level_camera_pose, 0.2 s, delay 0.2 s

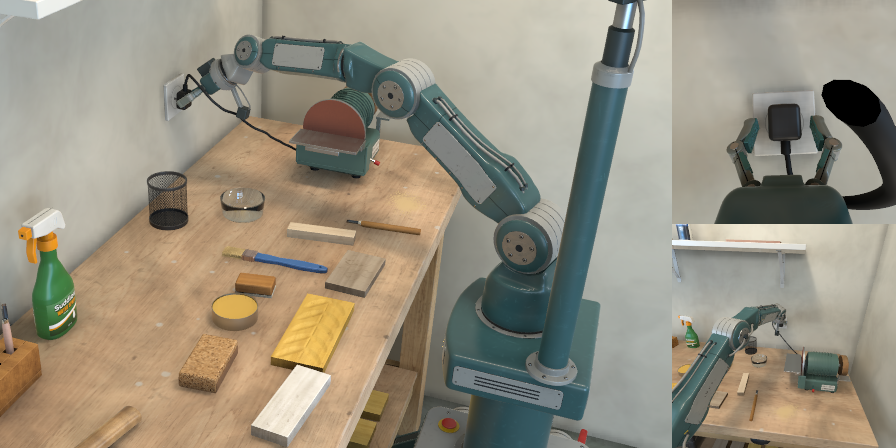R -289 725 1840, -75 62 23, -29 -1 -96, 56. Base. Camera 926, 2 49 87, 100 -5 0
R428681710425562523471499404056 B500500500

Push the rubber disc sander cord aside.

R427682710425562523470499404056
